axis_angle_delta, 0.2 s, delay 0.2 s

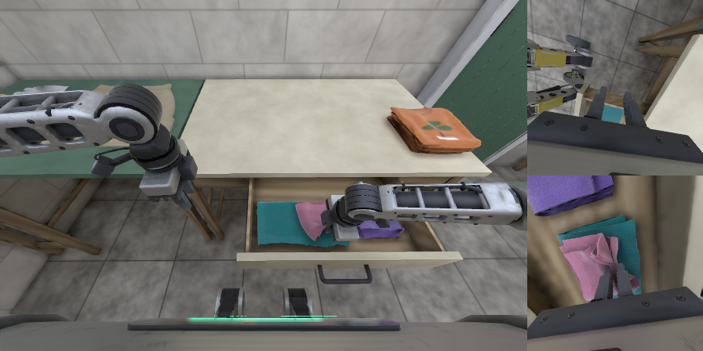R 321 -197 720, 14 1 -99, -99 -1 -14, 9. L 322 174 895, 0 0 -100, 100 8 0, 30. Base. Head 0 52. Camera 115 0 1237, 62 0 -79, 0 -100 0

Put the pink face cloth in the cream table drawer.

right position: -0.7 0.0 -2.1; rotation: -0.01 1.00 0.01 4.6; gripper: 0.5
left position: 0.0 0.0 0.0
base: 0.0 0.0 0.0
